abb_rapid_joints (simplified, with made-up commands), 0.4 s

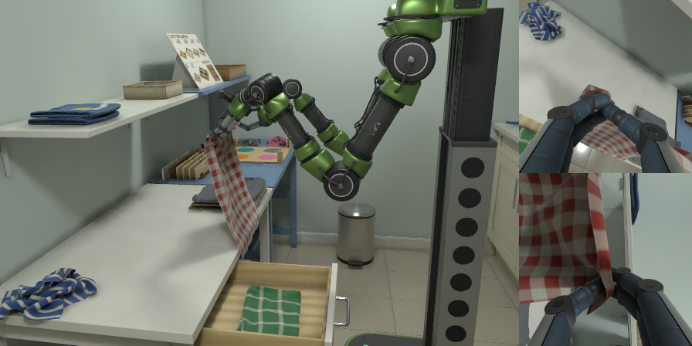R joints -6 14 127 11 -101 -12, 646 -98 1180, 91 40 -15, 14 7 99, 0, tips 0 -2 145, 12 3 147, -12 4 147. L joints -4 20 126 32 -82 121, 648 131 1182, 68 0 -73, 34 -89 32, 0, tips 0 3 145, 12 -3 146, -12 -4 147. Torso joints 658. Base. Camera 210 1484 1451, 21 -94 -28, -98 -21 -3
T_ROB_R: MoveAbsJ [-6.0,13.7,127.0,11.5,-100.6,-11.6], v10, fine, tool0;
T_ROB_R: g_MoveTo 0.0;
T_ROB_R: Set_thumb [0.0,-2.2,144.8];
T_ROB_R: Set_index [11.5,3.4,146.7];
T_ROB_R: Set_middle [-11.5,3.7,147.1];
T_ROB_L: MoveAbsJ [-3.9,20.4,125.5,31.7,-81.8,121.3], v10, fine, tool0;
T_ROB_L: g_MoveTo 0.0;
T_ROB_L: Set_thumb [0.0,3.1,144.9];
T_ROB_L: Set_index [11.5,-3.1,146.4];
T_ROB_L: Set_middle [-11.5,-3.8,146.8];
Set_torso [657.7];
Set_base [0.0,0.0,0.0];

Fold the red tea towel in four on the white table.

T_ROB_R: MoveAbsJ [-6.9,17.2,117.8,8.5,-97.2,-10.1], v150, fine, tool0;
T_ROB_R: Set_thumb [0.0,22.7,128.7];
T_ROB_R: Set_index [11.5,-15.9,135.8];
T_ROB_R: Set_middle [-11.5,-17.8,135.4];
T_ROB_L: MoveAbsJ [-3.4,21.4,116.6,33.3,-74.4,116.4], v150, fine, tool0;
T_ROB_L: Set_thumb [0.0,-22.0,128.5];
T_ROB_L: Set_index [11.5,16.9,135.2];
T_ROB_L: Set_middle [-11.5,16.2,135.5];
